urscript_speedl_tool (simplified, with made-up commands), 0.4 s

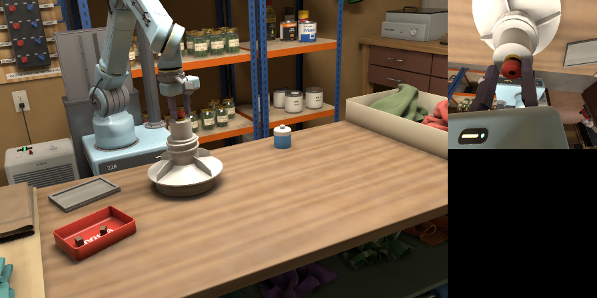R -148 312 1071, 0 100 0, -71 0 -70, 35. Base. Camera 521, -2 37 93, 100 6 0

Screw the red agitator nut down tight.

speedl(in_tool([0.009, 0.003, 0.000, 0.00, 0.00, -0.70]), a=5)
rq_move(131)
set_base([0.000, 0.000, 0.000])
